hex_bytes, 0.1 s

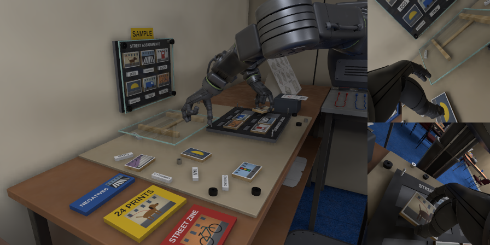R 348 331 1151, -1 100 0, 61 0 -79, 52, tips 13 7 105, 20 72 105, 5 71 105, -9 35 47, -18 35 43. L 42 273 823, 1 100 0, 88 -1 -48, 63, tips 12 -2 105, 20 -77 106, 5 -77 105, -8 -34 55, -18 -33 50. Base. Camera 394, -1 32 95, 100 2 0

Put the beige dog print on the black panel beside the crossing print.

8298678437FB7F96F18B68008008008008008008008008008008008008008008007FB80080280080080038C800800800800800800800800800800800800800800800800800800
